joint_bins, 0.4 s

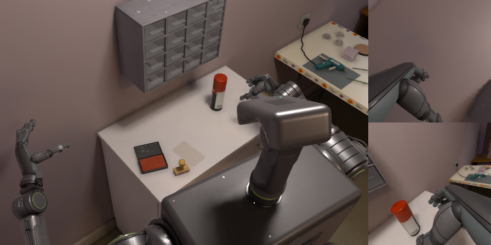R joints 7 48 101 28 -51 86, 679 -537 175, 59 43 -69, 60 -80 1, 90, tips 18 2 148, 25 110 149, 5 110 149, -15 111 145, -32 108 129. L joints 11 26 102 64 -18 39, 713 289 283, 57 -82 -9, -79 -52 -31, 114, tips 18 13 147, 25 -124 148, 5 -124 149, -15 -125 145, -33 -123 122. Torso joints 872. Camera -179 347 1209, 57 -38 -73, -51 -86 5

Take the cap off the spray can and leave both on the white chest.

137 116 97 151 157 97 201 128 128 128 128 128 128 128 128 128 128 128 128 128 128 128 128 128 129 128 128 129 255 128 128 128 128 128 128 128 128 128 128 128 128 128 128 128 128
